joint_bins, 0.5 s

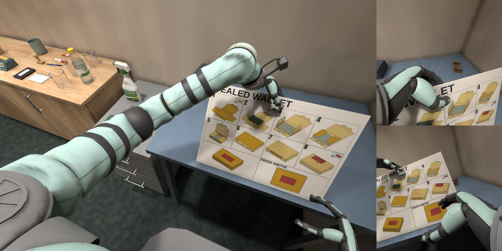R joints -26 13 0 131 67 -42 41, 341 -190 888, 38 84 -40, 92 -40 2, 70, tips 13 -2 104, 18 81 105, 3 81 105. L joints 62 21 -34 85 75 -83 99, 566 -57 1029, -17 -71 -68, -97 -1 26, 26, tips 13 -20 104, 18 -58 105, 4 -58 105. Torso joints 274. Base. Head 23 45. Camera 114 31 1397, 58 27 -77, 39 -92 -4

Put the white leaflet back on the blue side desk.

128 128 128 128 128 128 128 222 128 128 128 128 128 128 128 128 128 145 147 141 129 162 107 130 81 128 128 128 128 128 128 128 128 128 128 128 128 128 128 128
